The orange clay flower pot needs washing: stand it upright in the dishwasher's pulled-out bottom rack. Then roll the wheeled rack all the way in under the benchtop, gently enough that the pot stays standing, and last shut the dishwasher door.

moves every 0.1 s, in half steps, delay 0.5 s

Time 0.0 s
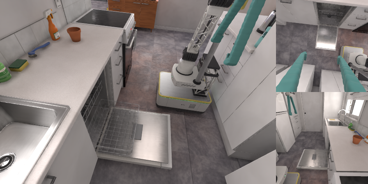C545 R604571393500600500513500599190e634531500

hold
R489500504
R474502507500500502500
R444506515499498504500
R418508522501496506500
R396510527501496506500
R390512530501498506500
R390510536498498508500
R392510539500496510500
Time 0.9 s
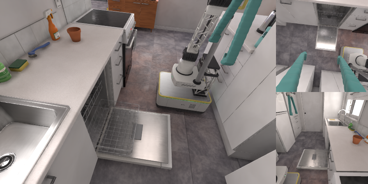C545 R600571394499600500513500599190e633531501

R393508541500496510500
R393512543500496510500
R394510547500496512500
R396510550500496512500
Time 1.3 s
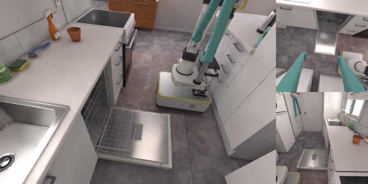C545 R579574400496600500511501599190e626530504

R397510552500496510500
R399510555500496510500
R400510557500498510500
R402510559502498511500
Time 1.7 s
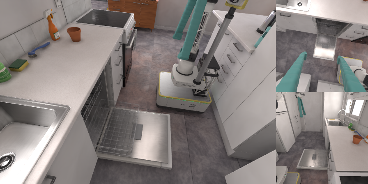C545 R553576410491600499507502600190e618527513

R403510564502496511500
R407512564500496512500
R408510569500496512500
R410510571500498510500
